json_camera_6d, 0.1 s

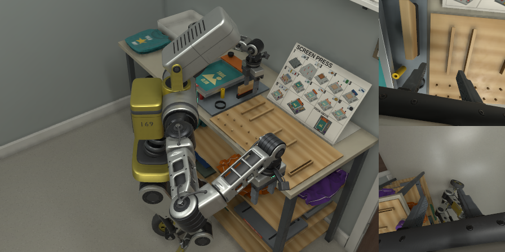R 226 213 1257, 0 75 66, -81 39 -44, 60. L 285 -184 1889, 1 74 67, 45 59 -67, 61. Base. Camera 2051, -1 -75 -66
{"right": {"position": [0.226, 0.213, 1.257], "rotation": [0.584, 0.537, -0.609, -0.812, 0.389, -0.435], "gripper": 0.060}, "left": {"position": [0.285, -0.184, 1.889], "rotation": [0.895, -0.305, 0.325, 0.446, 0.594, -0.670], "gripper": 0.061}, "base": [0.000, 0.000, 0.000]}

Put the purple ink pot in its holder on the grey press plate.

{"right": {"position": [0.226, 0.213, 1.257], "rotation": [0.584, 0.537, -0.609, -0.812, 0.389, -0.435], "gripper": 0.060}, "left": {"position": [0.291, -0.147, 1.848], "rotation": [0.934, -0.243, 0.263, 0.358, 0.615, -0.703], "gripper": 0.061}, "base": [0.000, 0.000, 0.000]}
